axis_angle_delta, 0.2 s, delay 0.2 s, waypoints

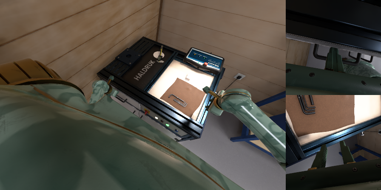R 478 -149 1023, 43 0 -90, 90 -2 43, 33. L 291 441 854, 42 1 -91, 0 -100 -1, 0. Base. Head 34 60. Camera 78 37 1518, 41 28 -87, 57 -82 0

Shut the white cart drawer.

right position: 0.1 0.0 -0.1; rotation: 0.01 -0.99 -0.14 0.1
left position: 0.4 0.0 0.0; rotation: -0.35 0.93 0.11 0.4
base: 0.0 0.0 0.0
